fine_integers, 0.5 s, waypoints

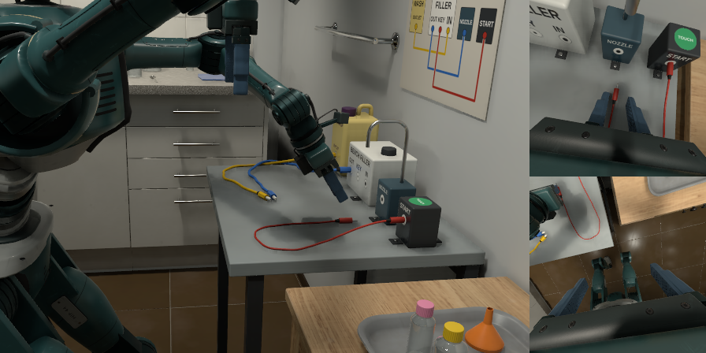R 336 -107 328, 0 0 -100, 0 -100 0, 110. L 580 76 71, 53 -2 -85, -3 -100 0, 31. Base. Camera 229 -967 452, 17 94 -31, 98 -17 4
33566,-10720,32841,-31387,16,-1,11000,58019,7623,7105,30084,-446,8686,3072,0,0,0

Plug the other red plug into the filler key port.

33569,-10720,32835,-31392,13,-3,11000,58919,7814,4701,29962,-603,8989,3072,3,0,0
